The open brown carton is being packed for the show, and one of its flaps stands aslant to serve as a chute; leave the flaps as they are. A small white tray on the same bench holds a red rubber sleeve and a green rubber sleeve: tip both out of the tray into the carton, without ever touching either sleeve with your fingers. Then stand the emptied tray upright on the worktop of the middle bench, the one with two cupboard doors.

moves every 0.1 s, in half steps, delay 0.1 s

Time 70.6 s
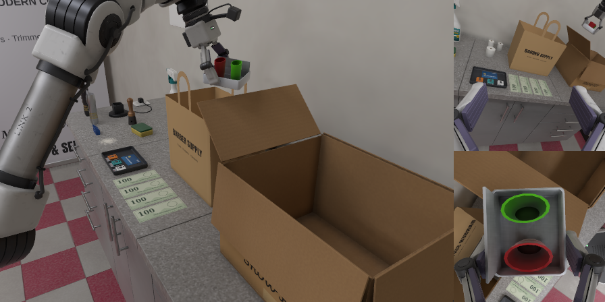C526 R498556468539592494461510408079e444518401 L306573511596511525527464411096e221537432

hold
hold
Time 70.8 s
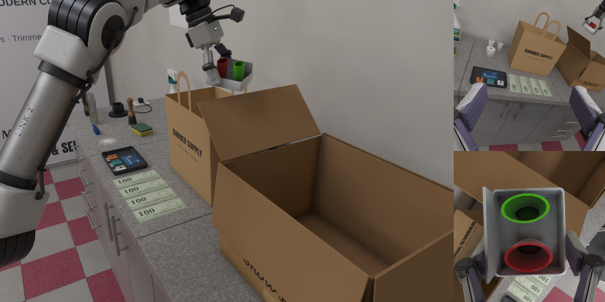C526 R499556468538592494461511409079e445518400 L306574511596511525527464411096e221537432

hold
R500496497502502506500
R502492499505504514500
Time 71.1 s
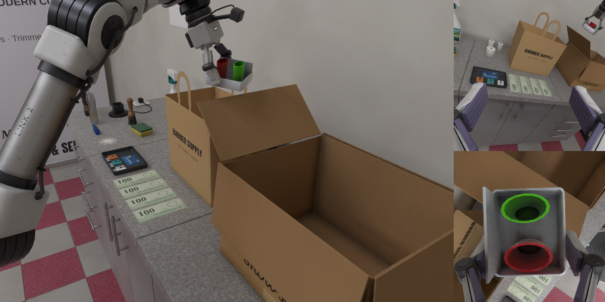C526 R499556468539592494461511409079e445518400 L306574511596511525527464411096e221537432

R504492499509506520500
R509492499512508528500
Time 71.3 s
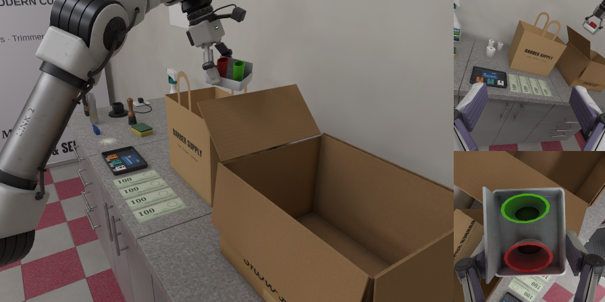C526 R499556468534594495459510409079e446519401 L306574511596511525527464411096e221537432

R510496497516510533500
R512500496517510534500
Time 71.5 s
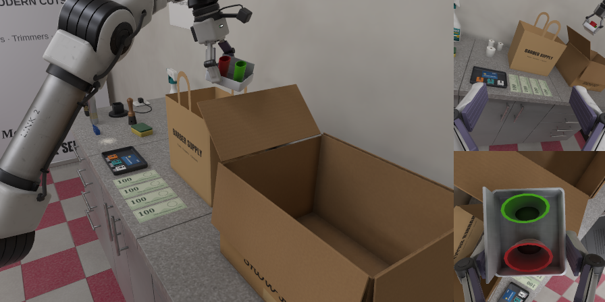C526 R500555468525597498455510411079e449521402 L306574511596511525527464411096e221537432

R513504494516510533500
R514506492518510532500
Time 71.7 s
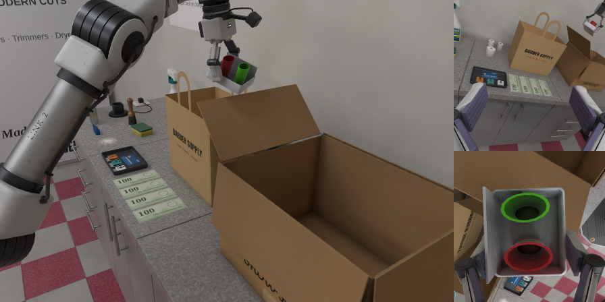C526 R501555468513599504451510413079e454524403 L306574511596511525527464411096e221537432

R514508492519510533500
R516508491520510532500
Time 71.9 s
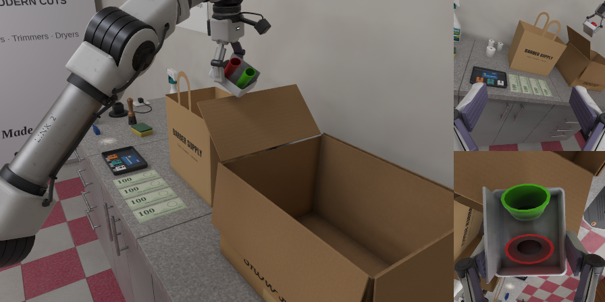C526 R503556468501600510447509416079e458527403 L306574511596511525527464411096e221537432

R517508490520512532500
R516508488520512532500
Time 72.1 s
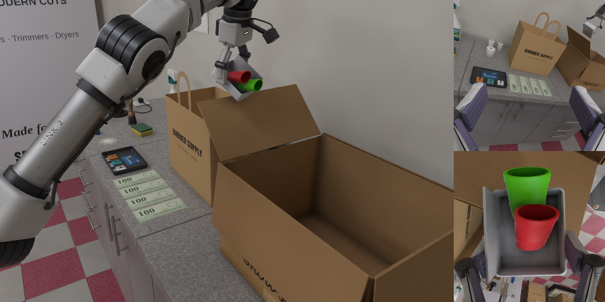C526 R504557467490598517442508419079e462531402 L306574511596511525527464411096e221537432

R516504488521510529500
R515502490521510529500
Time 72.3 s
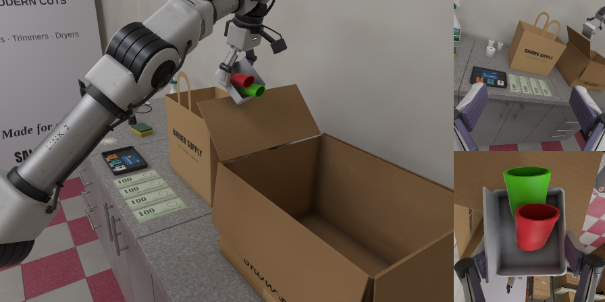C526 R506557467479595525438507422079e466533400 L306574511596511525527464411096e221537432

R515496490522510531500
R514494488524510530500
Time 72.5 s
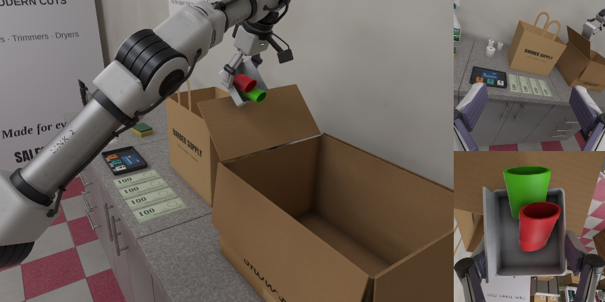C526 R508558466470590533434506425079e470536397 L306573511596511525527464411096e221537432

R515492487525512529500
R515490487525512529500
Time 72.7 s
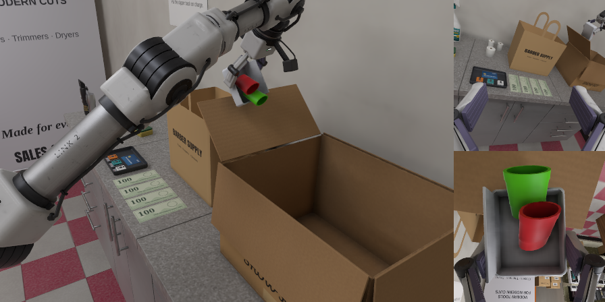C526 R510557465462583541431504428079e474538395 L306574511596511525527464411096e221537432

R514488485525512529500
R512490486525510529500
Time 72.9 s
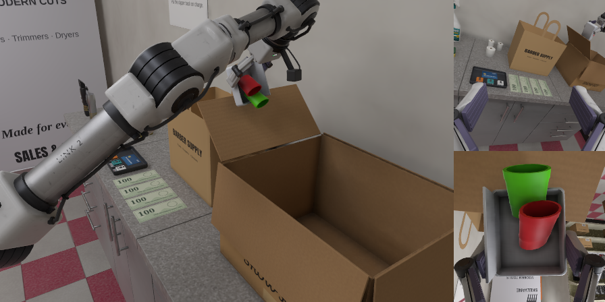C526 R512556464456574550428503431079e477540390 L306573511596511525527464411096e221537432

R512492486527510528500
R513494484527510525500
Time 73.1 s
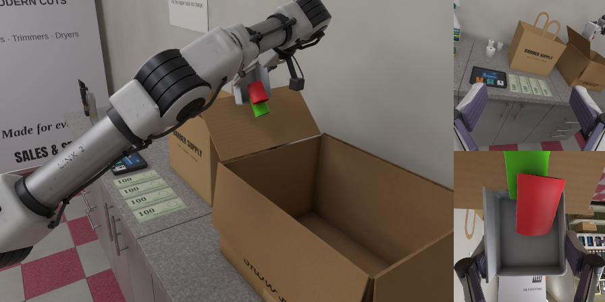C526 R513556463450564558425502434079e480542385 L306573511596511525527464411096e221537432

R512496482527512525500
R512496482527512525500
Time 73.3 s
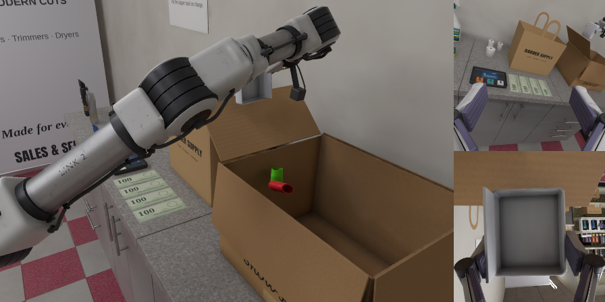C526 R515555461447553566422501437079e482543379 L306574511596511525527464411096e221537432

R510498483526510523500
R508498484522508521500
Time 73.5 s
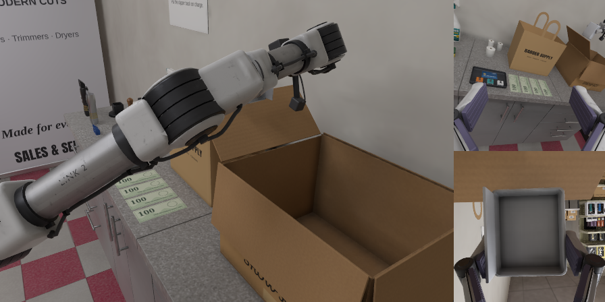C526 R517555460446542573419499441079e485546372 L306573511596511525527464411096e221537432

R505500489516506516500
R501498492510504507500
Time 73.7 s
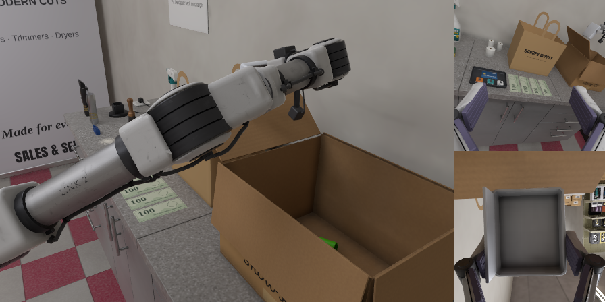C526 R518555458445531578418498443079e487549366 L307573511596511525527464411096e222537432

R498498494505502504500
hold
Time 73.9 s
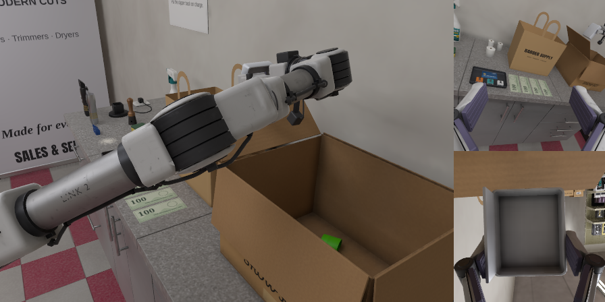C526 R519555458446526580417497444079e489551363 L307573511596511525527464411096e222537432

hold
R496496498
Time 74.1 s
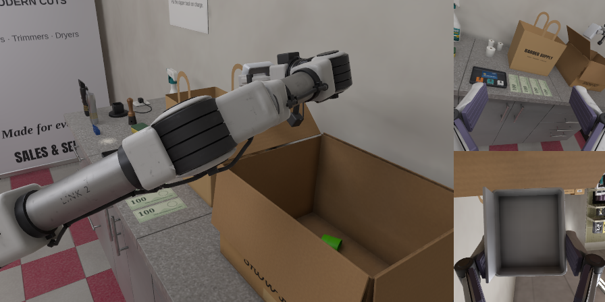C526 R519555458446525580417497445079e489552363 L307573511596511525527464411096e222537432

hold
hold
